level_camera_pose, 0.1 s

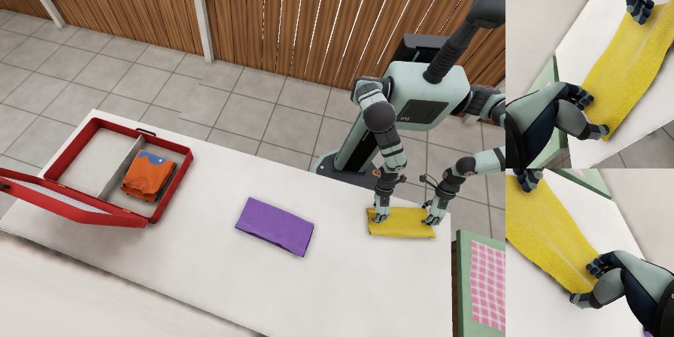R 515 1052 376, 1 100 7, 2 7 -100, 51, tips 13 7 104, 18 71 105, 3 71 105, -10 71 102. L 709 1052 366, 1 100 6, 22 -6 97, 50, tips 12 -8 104, 18 -71 105, 3 -71 105, -11 -71 102. Base. Camera 1082, 0 87 48, 100 0 0
R629763344501600507502507400051t500500500i500500500m500500500r500500500 L677763341501600506522494597050t500500500i500500500m500500500r500500500 B500500500

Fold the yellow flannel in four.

R629762345501600507502507400050t500501500 L677762342501600507522494597050t500499500i500499500
